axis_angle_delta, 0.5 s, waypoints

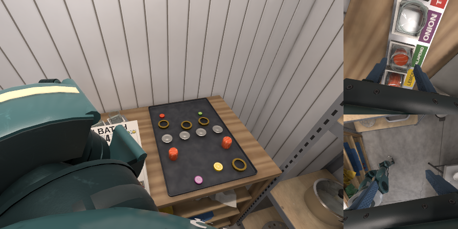R 113 -427 437, 0 0 -100, -34 -94 0, 110. L 71 746 100, -1 0 -100, -7 -100 0, 61. Base. Head 50 42. Camera 83 64 636, 48 57 -67, 77 -64 0

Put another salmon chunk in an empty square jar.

right position: 0.0 0.0 0.0
left position: 2.9 -2.0 3.4; rotation: -0.03 -0.19 0.98 6.0; gripper: 5.7
base: 0.0 0.0 0.0
head: -0.1 0.0
